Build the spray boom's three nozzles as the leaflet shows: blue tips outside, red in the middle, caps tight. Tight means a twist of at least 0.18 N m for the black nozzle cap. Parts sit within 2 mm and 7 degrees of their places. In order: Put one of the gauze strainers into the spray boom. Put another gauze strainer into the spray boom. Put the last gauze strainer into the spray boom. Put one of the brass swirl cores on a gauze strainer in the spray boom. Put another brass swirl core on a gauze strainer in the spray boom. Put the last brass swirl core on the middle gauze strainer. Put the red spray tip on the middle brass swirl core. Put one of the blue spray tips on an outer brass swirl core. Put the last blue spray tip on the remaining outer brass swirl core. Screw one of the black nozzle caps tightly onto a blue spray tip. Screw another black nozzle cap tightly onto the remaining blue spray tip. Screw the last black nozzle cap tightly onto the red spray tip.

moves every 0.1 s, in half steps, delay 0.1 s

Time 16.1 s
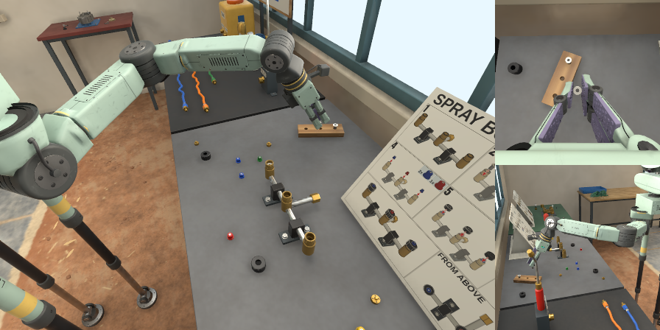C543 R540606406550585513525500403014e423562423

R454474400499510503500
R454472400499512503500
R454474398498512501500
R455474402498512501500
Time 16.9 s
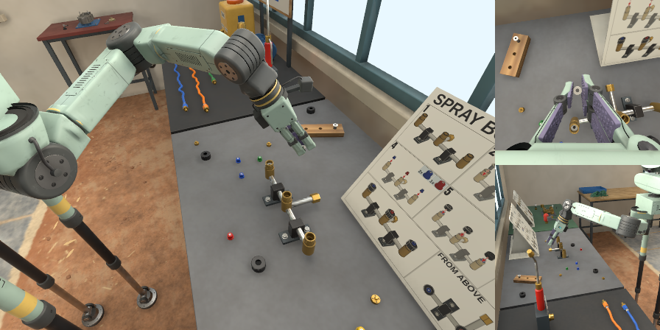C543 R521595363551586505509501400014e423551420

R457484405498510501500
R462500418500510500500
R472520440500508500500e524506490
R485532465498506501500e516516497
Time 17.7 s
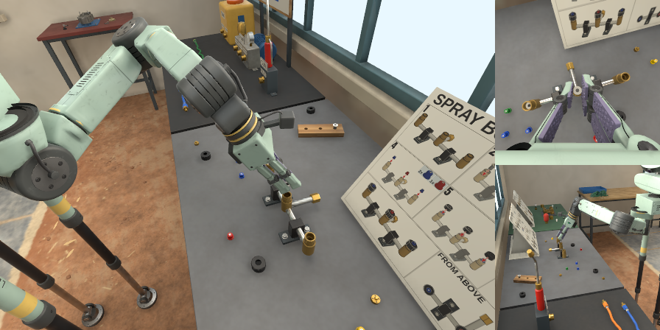C543 R512598342552586500500500400014e429550416

hold
R500510500
R500520500
R500524500
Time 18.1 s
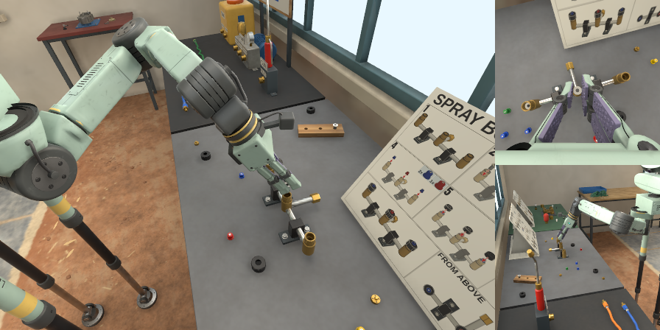C543 R512600342552586500500500400014e429551417

R500520500
R500516500
R500512500
hold
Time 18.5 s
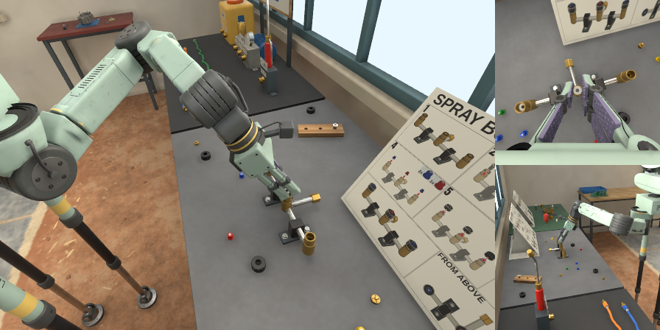C543 R512604342552586500500500400014e429552417

hold
hold
R500500500500500500512
hold
hold
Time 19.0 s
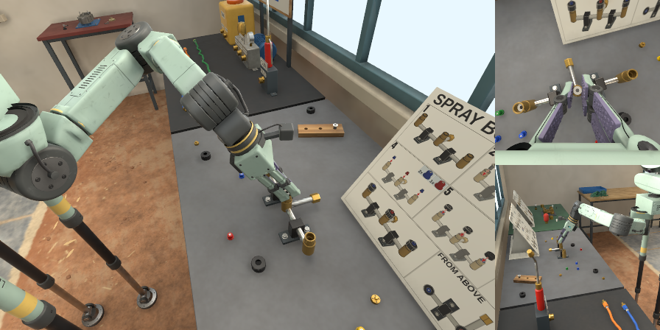C543 R512604342552586500500500400017e429553417

hold
hold
hold
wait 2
R500478500
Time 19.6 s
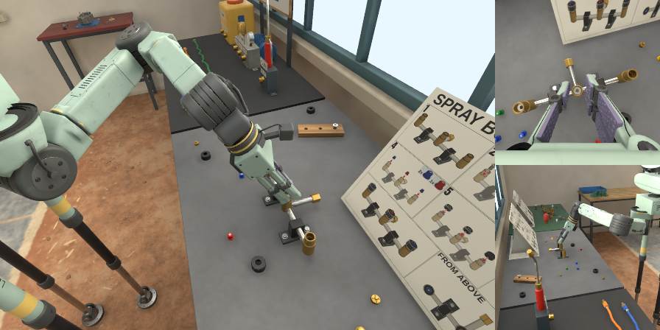C543 R512604342552586500500500400026e429553417

R502456504500498500500
R514440522500492500500
R529442546501488502500
R544464570501488502500
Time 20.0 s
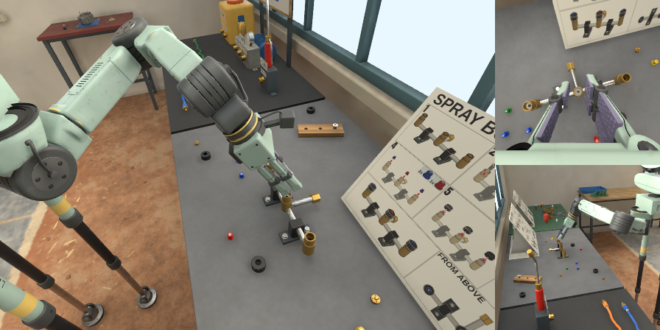C543 R514595345551586502504500400026e428548416

R549492583501488502500
R556510594500488500500
R557516591500488500500
R553518588500488500500
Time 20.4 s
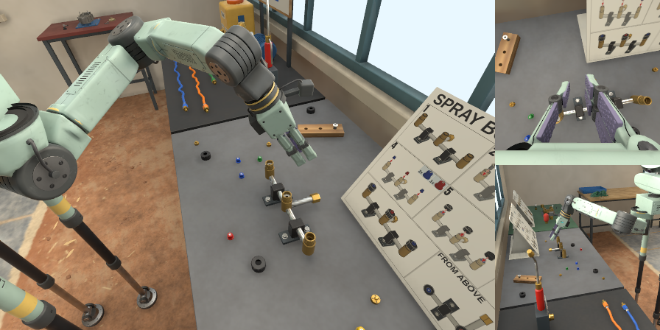C543 R524593363550586506512500401026e426551418

R554518590500486500500
R556520594502486499500
R555520592501488497500
R553520588501488497500
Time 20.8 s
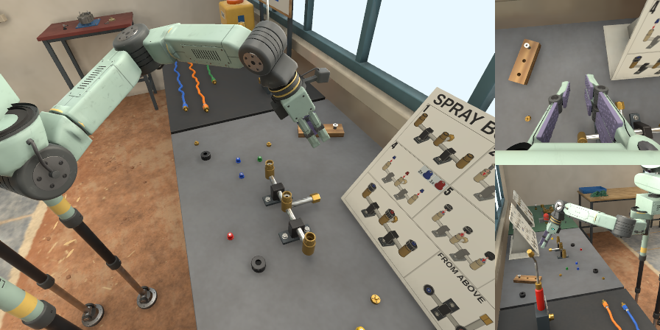C543 R536597382549587511521500402026e427556419

R556520589501488497500
R556518589502486499500
R554520590502486499500
R555520587501488497500
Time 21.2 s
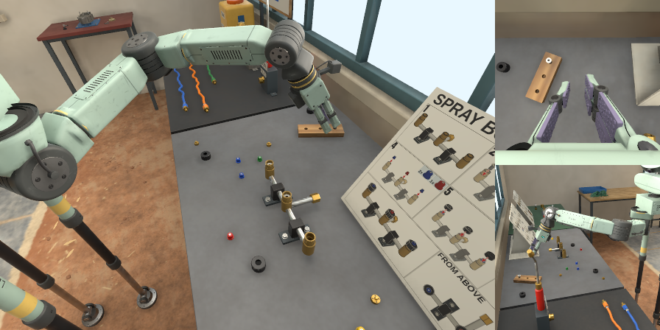C543 R547601401548587515530500405026e433560417

R553524586501488497500
R545528574501488497500
R539530559503490497500
R523532534
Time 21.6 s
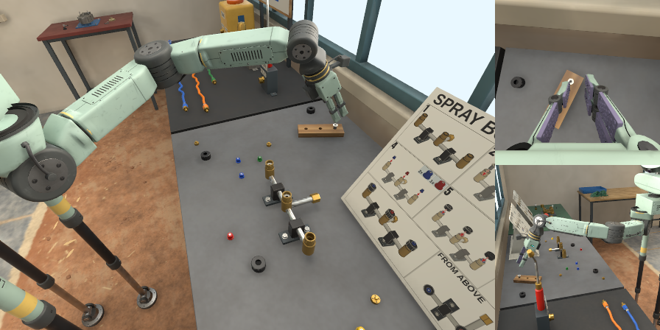C543 R557606418547586519538500408026e439565414

R510530513502496499500
R502518499
R501506497
hold
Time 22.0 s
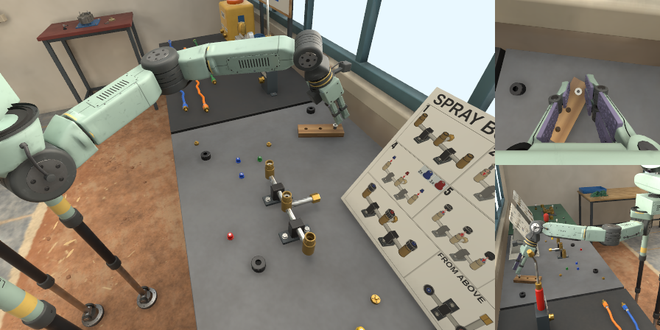C543 R559611421547586521540500408026e440567414

hold
R499518498
R499534498
R499536498
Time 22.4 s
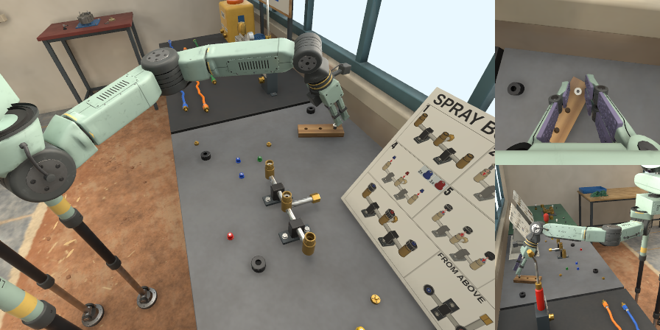C543 R559615421547586521540500409026e440568414

R502522499
R500510500
hold
hold
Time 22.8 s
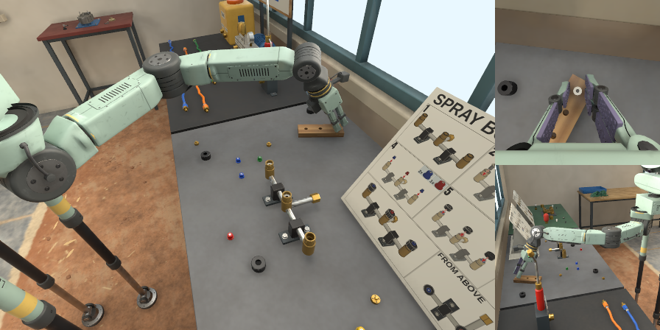C543 R559618421547586521540500408026e440570415

hold
R500500500499500498484
hold
hold
hold
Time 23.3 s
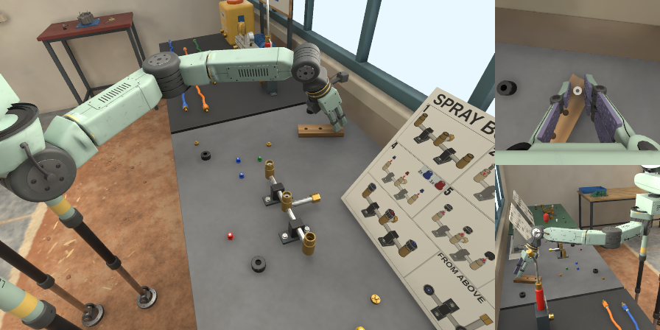C543 R559618421548585521540500408016e440570415

hold
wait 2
R500500500500500500495
hold
hold
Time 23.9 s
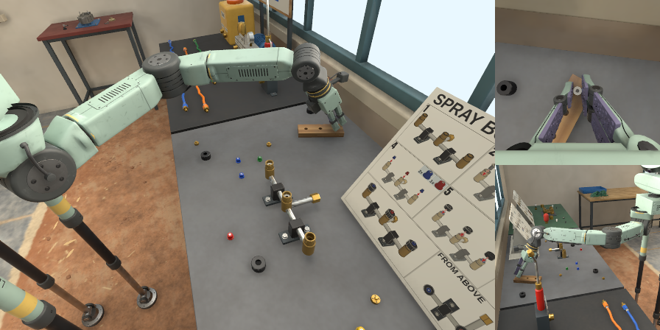C543 R559618421548586521540500408014e440570415

hold
hold
R498480496501502502500
R494458485501504502500
R482450453501510502500
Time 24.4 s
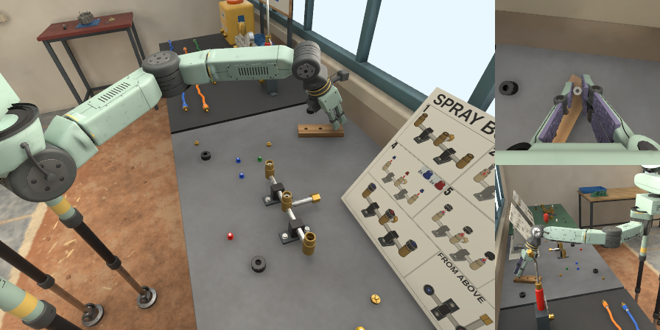C543 R558614420547586520539500408014e440568415

R470458421499514503500
R464468402499516503500
R461472395499516503500
R462478397499516503500
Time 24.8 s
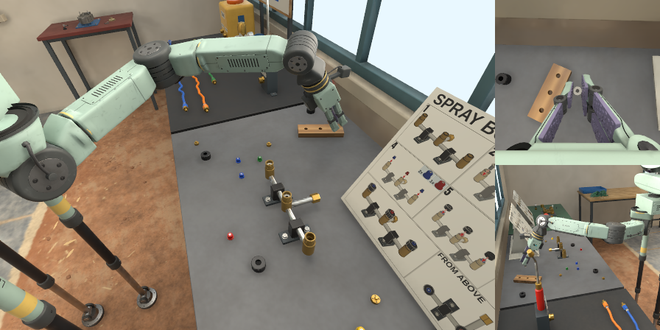C543 R552606401548586516529501404014e435562416

R461480395497518503500
R462480397497516503500
R461478395498516501500
R462480397498518501500
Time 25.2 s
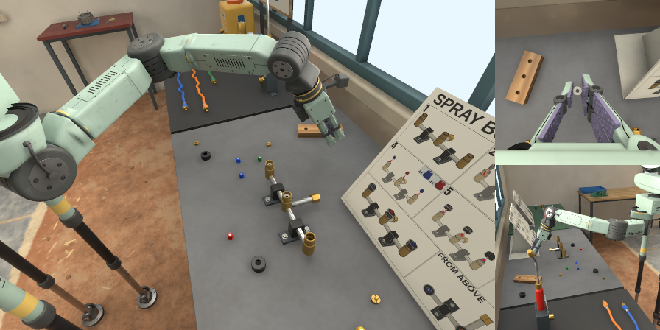C543 R544602379549587509518500402014e434558416

R460480393498518501500
R461480395498516501500
R462478397500516500500e517488484
R462478397500518500500
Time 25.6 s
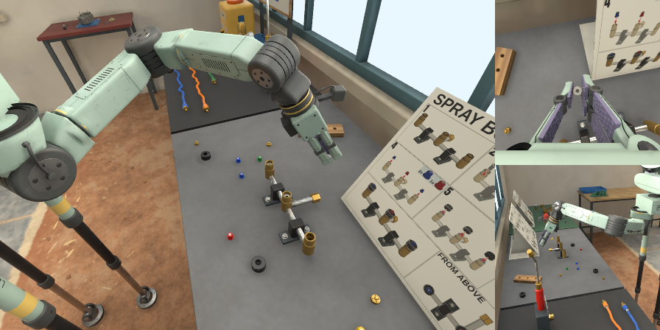C543 R535597357550587503505500400014e436554413

R462480397498518501500
R462480397498516501500
R462478397500516500500
R461482395499516498500
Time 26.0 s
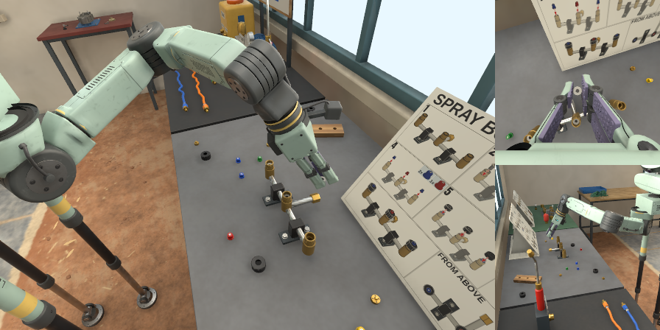C543 R527593335550586497493500400014e441550408

R463490399499516498500
R468506416499516498500
R477524438499514498500
R487534464
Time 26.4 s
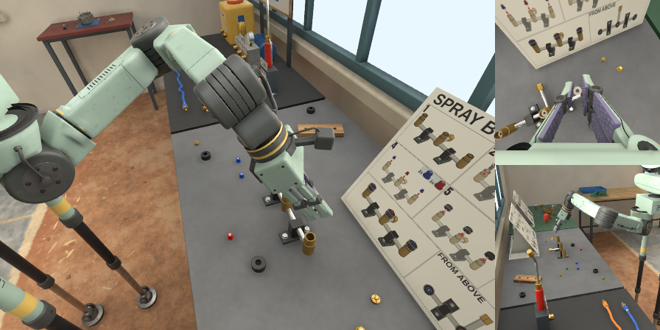C543 R521594317551586491482500402014e447548402

R495532489500504500500
R500522500
R501508502
R500500500
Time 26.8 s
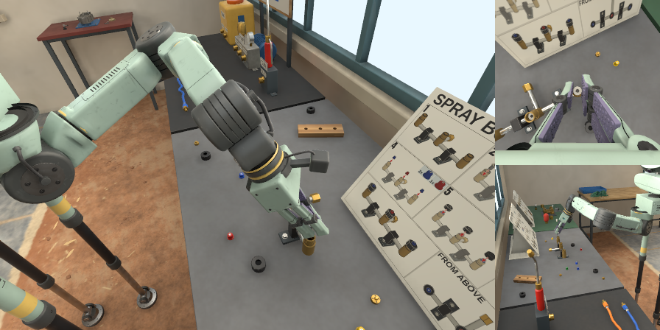C543 R520598316551586490481500402014e448550402

hold
R500502500
R500510500
R500520500
R500522500
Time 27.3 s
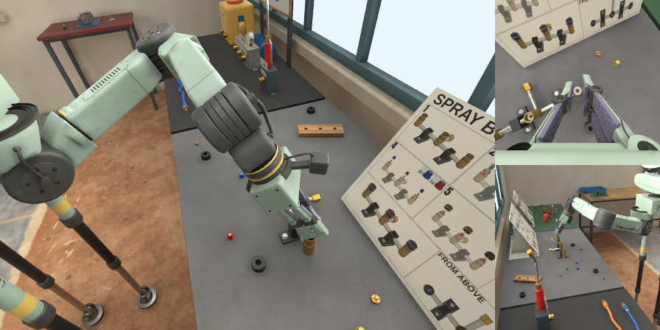C543 R520600316551586490481500402014e448551402

R498520501
R498516501
R500512500
hold
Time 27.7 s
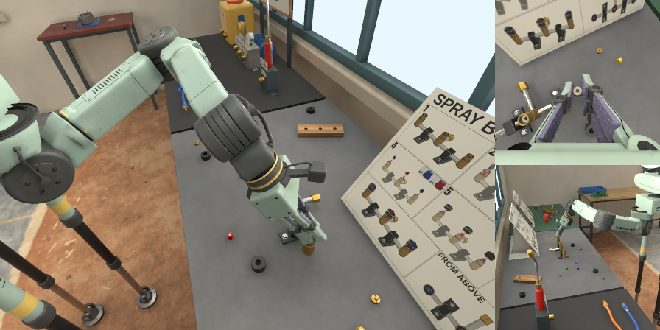C543 R520604316551586490481500402014e448552403

R500504500
hold
hold
R500500500
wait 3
R500500500500500500512
hold
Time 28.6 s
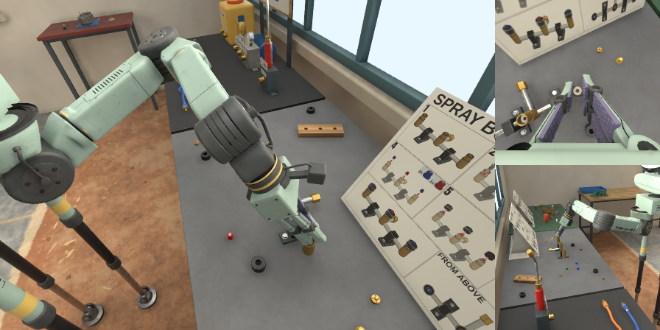C543 R520604316551586490481500402014e448553403

hold
hold
hold
hold
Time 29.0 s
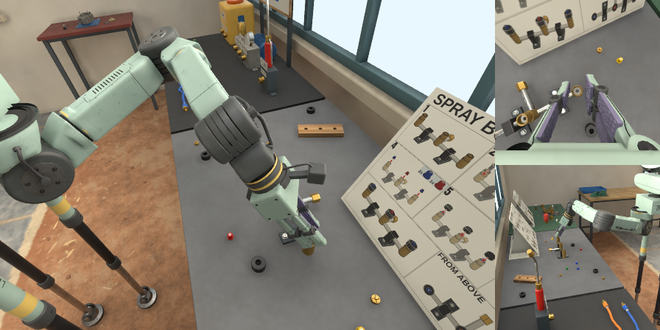C543 R520604316551586490481500402026e448553403

R501482502499500503488
R504462498500498504500
R517450488502496514500
R530452474501494523500
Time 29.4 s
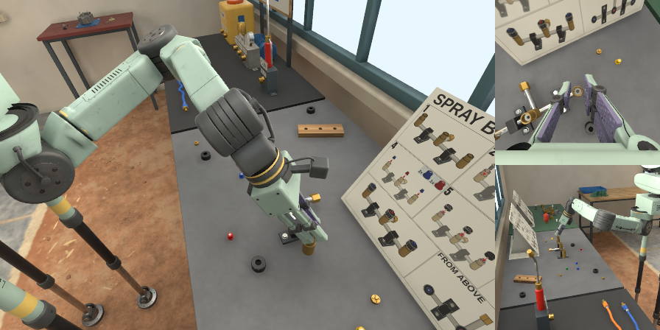C543 R520599316549587491481500402015e450550400

R547480458502492530500
R558514449503490532500
R562538447504490529500
R562546447504490529500
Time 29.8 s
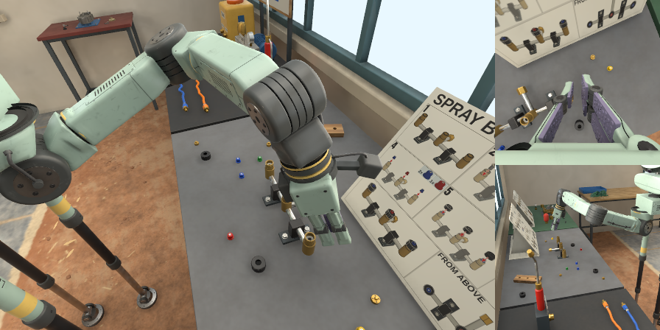C543 R531597307529596494488498401014e463550381

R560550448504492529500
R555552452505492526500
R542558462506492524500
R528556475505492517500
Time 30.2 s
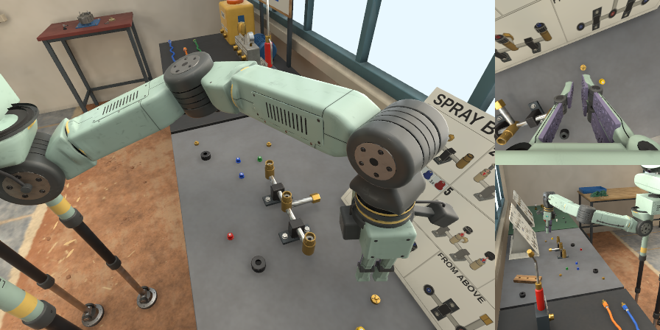C543 R543607296508600498494498400014e474558357

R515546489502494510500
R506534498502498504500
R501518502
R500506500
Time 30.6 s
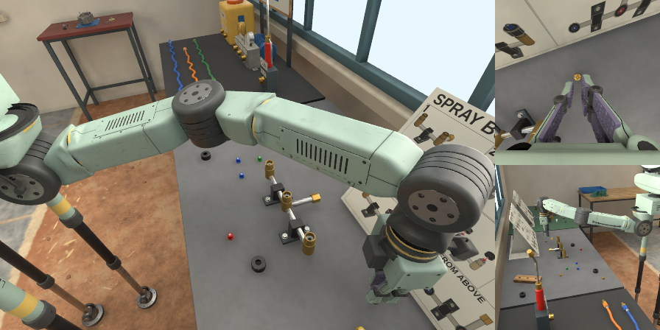C543 R546616294500600500497500400014e476563351

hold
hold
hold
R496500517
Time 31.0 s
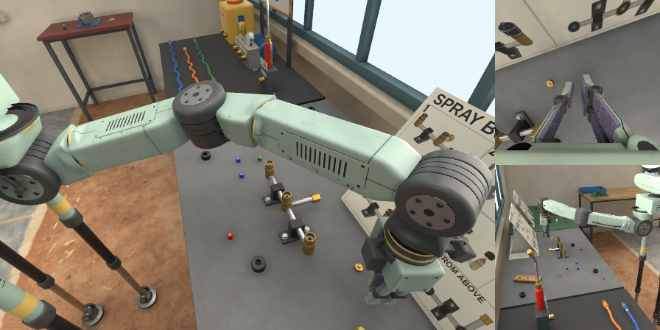C543 R546616294501600500497500400014e476563351

R494500535
R491498550
R490498552
R491500545
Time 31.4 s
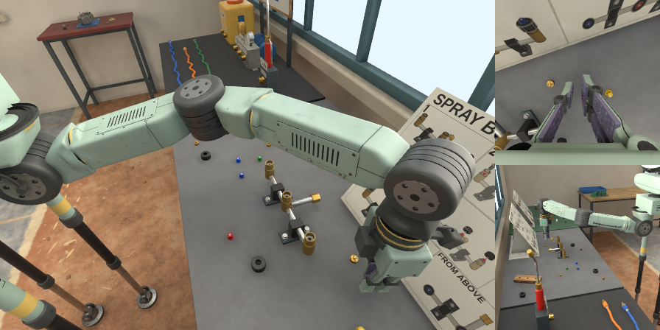C543 R544616302501600500497500400014e474562361

R494502531
R496502517
hold
hold
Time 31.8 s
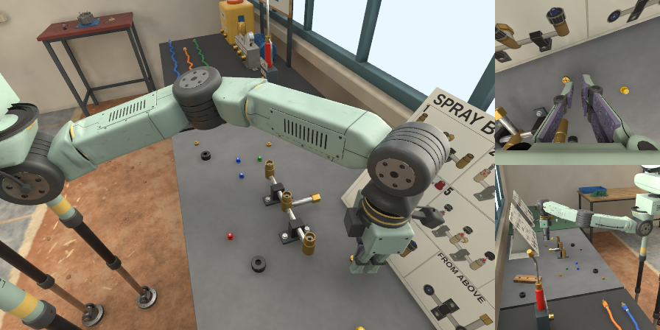C543 R543616307501600500497500400014e473562365

hold
R497500514
R496500526
R496500530
R494500522
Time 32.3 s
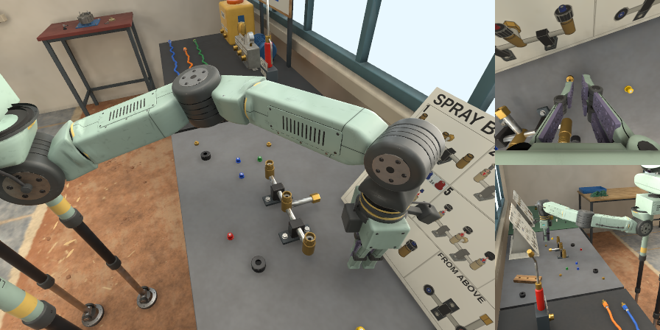C543 R542616311501600500497500400014e472561368

R497500512
hold
hold
R500518500
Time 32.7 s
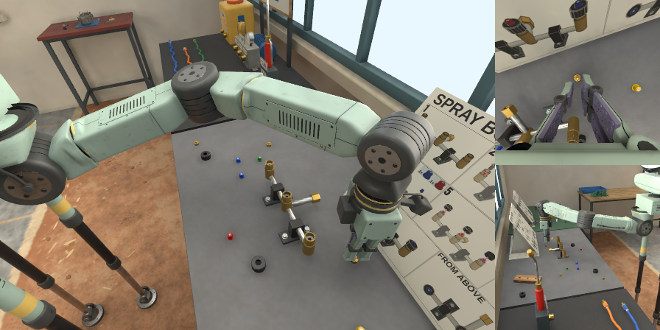C543 R542616313501600500497500400014e471561370

R500532500
R501534502
R501524502
R500512500
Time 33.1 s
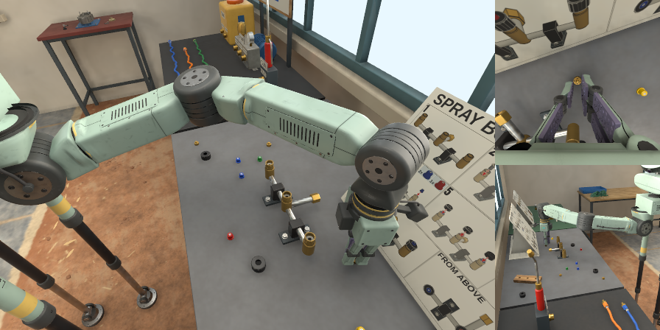C543 R542622313500600500497500400014e472564371

hold
hold
R500500500501500502486
hold
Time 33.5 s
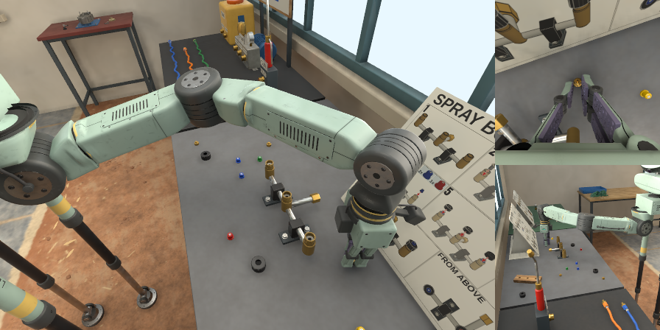C543 R542623313500600500497500400014e472564370

hold
hold
hold
hold
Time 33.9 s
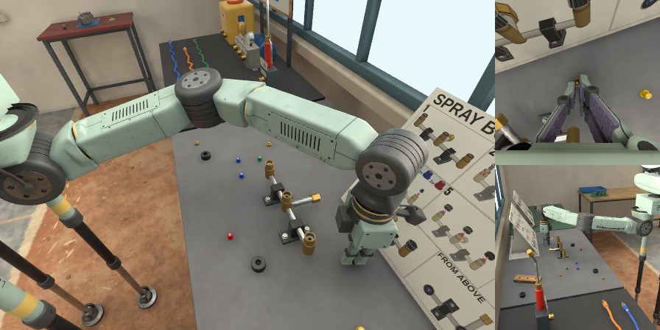C543 R542623313500600500497500400005e472564370

hold
hold
R500478500
R500454500
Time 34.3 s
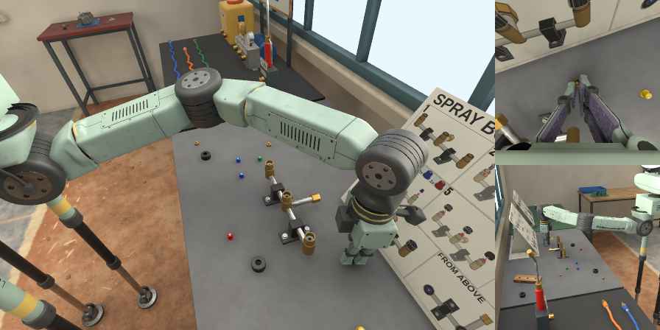C543 R542622313500600500497500400005e472564370

R500426500
R497410499
R483404501
R462410503
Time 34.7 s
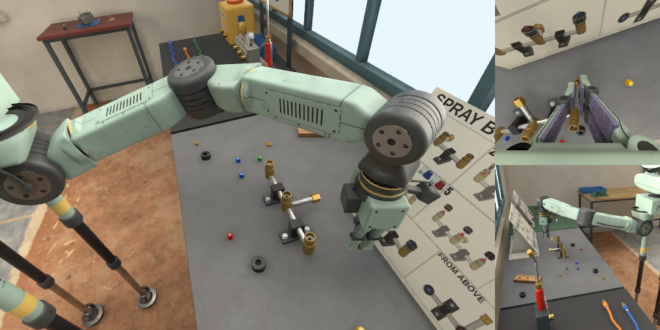C543 R540604313500600500497500400005e470555369

R434438509
R415470511
R413496511
R428510509e476506554
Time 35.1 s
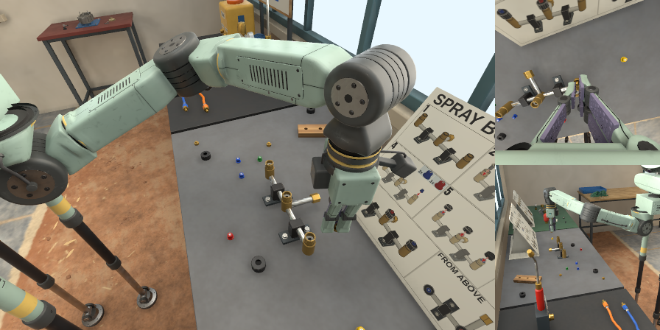C543 R525596315501600501497501400005e463549380

R454522505e488514533
R481528502e496514517
R496520500
hold
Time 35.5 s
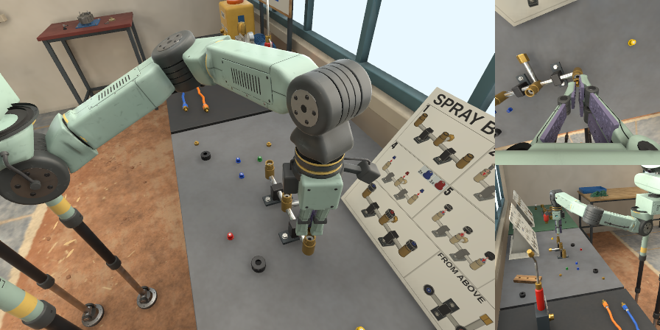C543 R519600316500600501497501400005e462551384

hold
hold
R501510502
R501518502
R500522500
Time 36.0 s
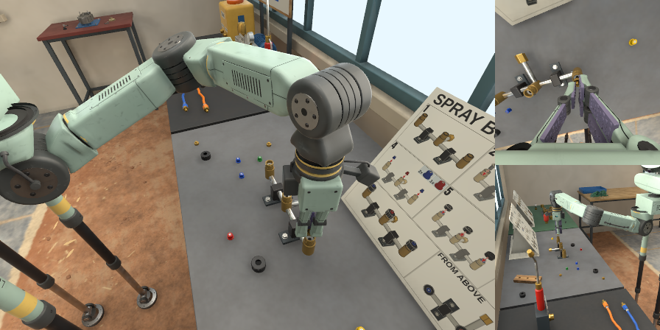C543 R519601316500600501497501400005e462552385

R502518499
R500514500
R500510500
R500506500
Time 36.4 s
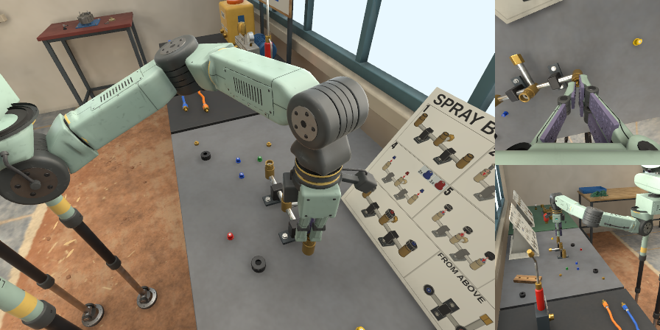C543 R519605316500600500497500400005e462553385

hold
hold
R500500500500500500510
R500500500500500500508
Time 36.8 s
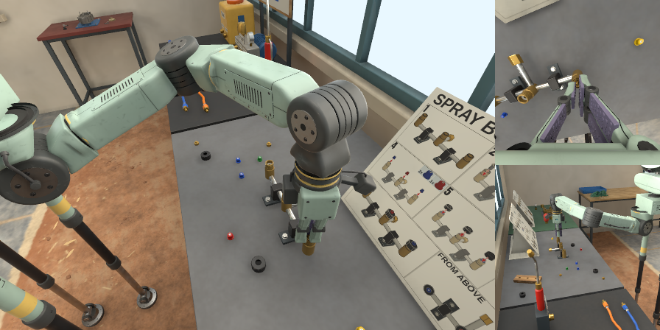C543 R519605316500600500497500400005e462553385

hold
hold
hold
hold
R499480498
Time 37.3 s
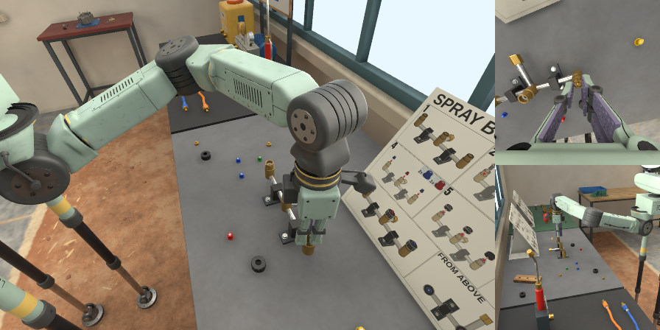C543 R519605316500600500497500400014e462553385

R499456503
R486438519
R474436540
R455456563
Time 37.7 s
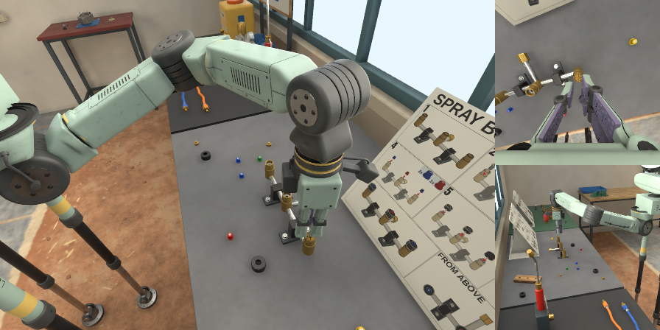C543 R517596318500600500497500400014e458548388

R445488578498500501500
R440506587
R441514585
R439518585
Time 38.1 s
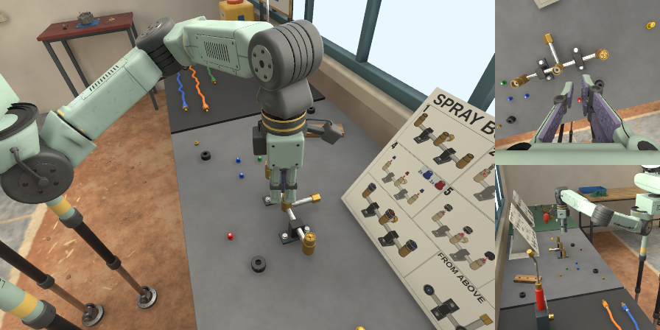C543 R505593335501600500497500400014e445548404

R439518585
R438520588
R438518588e418528562
R441518585
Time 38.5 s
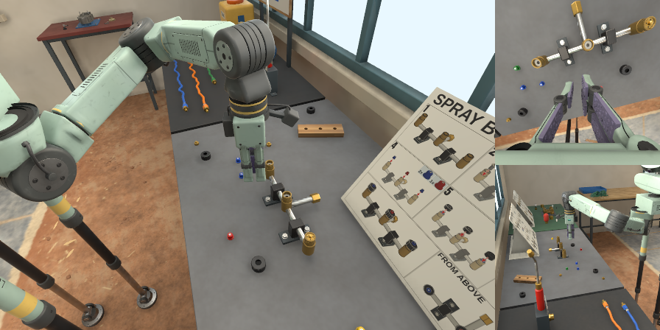C543 R492597352501600500497500400014e428552418

R440520587
R440520587
R439518585e397508534
R439518585e390494524
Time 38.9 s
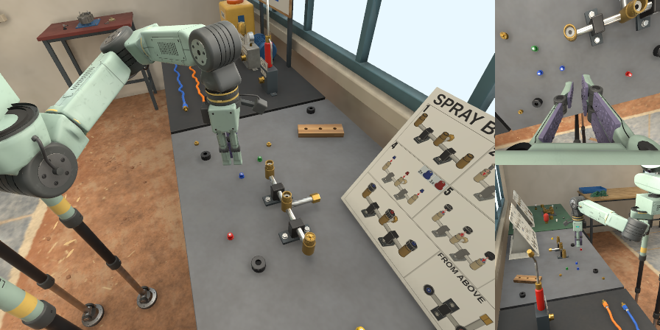C543 R479601370500600499497499400014e407557427

R439516585e394504517
R439518585
R441518585e398510505
R441518585e395494495
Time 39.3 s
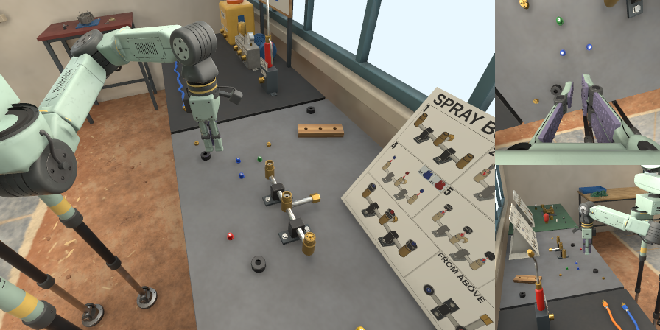C543 R466604388500600499497499400014e384559430

R441516585e403504492
R440520587
R441524585
R450526572
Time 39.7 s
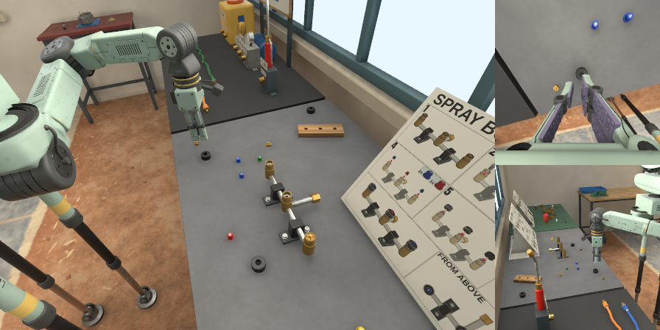C543 R453608406500600499497499400014e364563428

R461528556
R479532531
R492532512
R500520500
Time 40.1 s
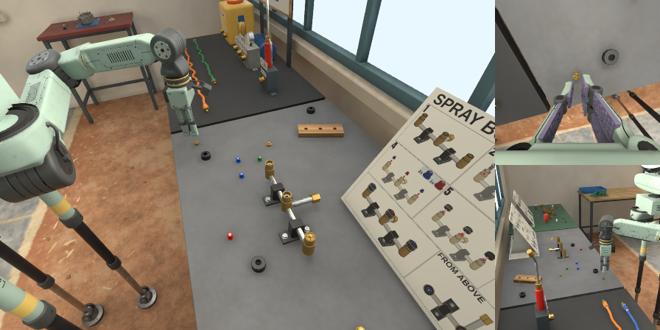C543 R446615416500600499497499400014e357568426

hold
hold
hold
R500516500
